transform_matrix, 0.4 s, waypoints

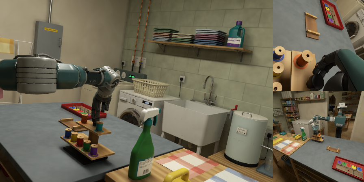R 558 -298 161, -1 -1 -100, 52 86 -1, 26, tips 14 27 124, 24 68 125, 7 69 125, -10 40 61, -21 39 55. Base. Camera -59 -1075 454, 73 67 -15, 68 -72 15
matrix: -0.855 0.518 -0.012 0.558 0.518 0.855 -0.007 -0.298 0.007 -0.012 -1.000 0.161; gripper: 0.026; thumb: 0.014 0.027 0.124; index: 0.024 0.068 0.125; middle: 0.007 0.069 0.125; ring: -0.010 0.040 0.061; little: -0.021 0.039 0.055
base: 0.000 0.000 0.000

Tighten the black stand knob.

matrix: -0.312 0.950 -0.002 0.558 0.950 0.312 0.007 -0.296 0.007 0.000 -1.000 0.161; gripper: 0.011; thumb: 0.017 0.039 0.122; index: 0.023 0.063 0.124; middle: 0.006 0.062 0.123; ring: -0.010 0.041 0.058; little: -0.021 0.041 0.052
